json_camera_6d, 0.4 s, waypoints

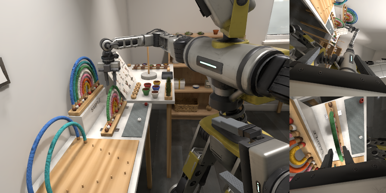R -185 -74 1057, 4 91 42, 99 1 -13, 31. L 154 105 373, -26 -15 96, -20 -96 -20, 110. Base. Camera 587, -5 -91 -42
{"right": {"position": [-0.185, -0.074, 1.057], "rotation": [0.122, -0.418, 0.900, 0.992, 0.011, -0.130], "gripper": 0.031}, "left": {"position": [0.154, 0.105, 0.373], "rotation": [-0.945, 0.246, -0.217, -0.203, -0.958, -0.202], "gripper": 0.110}, "base": [0.000, 0.000, 0.000]}

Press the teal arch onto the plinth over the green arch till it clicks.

{"right": {"position": [-0.209, -0.062, 0.988], "rotation": [0.121, -0.418, 0.900, 0.992, 0.009, -0.129], "gripper": 0.031}, "left": {"position": [0.154, 0.105, 0.373], "rotation": [-0.944, 0.248, -0.216, -0.205, -0.958, -0.202], "gripper": 0.110}, "base": [0.000, 0.000, 0.000]}
